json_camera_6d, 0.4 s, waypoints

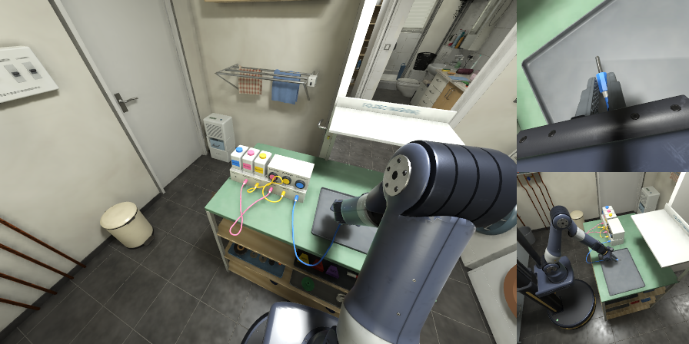R 378 172 727, 47 21 86, 72 46 -51, 15. Base. Camera 671, 0 -74 -67
{"arm": {"position": [0.378, 0.172, 0.727], "rotation": [0.506, -0.860, -0.063, 0.724, 0.463, -0.511], "gripper": 0.015}, "base": [0.000, 0.000, 0.000]}

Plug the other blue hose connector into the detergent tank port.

{"arm": {"position": [0.308, 0.136, 0.708], "rotation": [0.508, -0.860, -0.054, 0.729, 0.462, -0.506], "gripper": 0.001}, "base": [0.000, 0.000, 0.000]}
